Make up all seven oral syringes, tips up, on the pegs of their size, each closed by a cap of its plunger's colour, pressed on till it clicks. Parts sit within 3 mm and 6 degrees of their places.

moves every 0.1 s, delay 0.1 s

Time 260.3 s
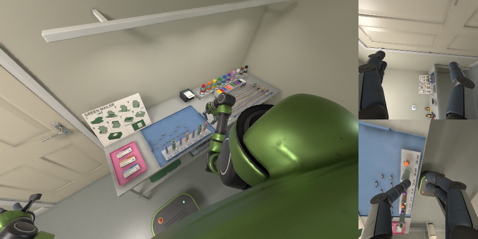C551 R556671386505600495575493434030t500476645i512523647m488523647e548653302 L341627257408500538500600500126t500575645i512426647m488426647e458657208 E467552

hold
hold
hold
hold
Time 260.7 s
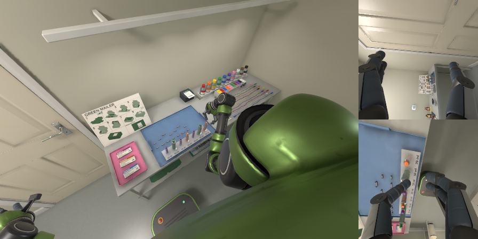C551 R556671386505600495575493434030t500476645i512523647m488523647e548653302 L341627257408500538500600500126t500575645i512426647m488426647e458657208 E467552

done
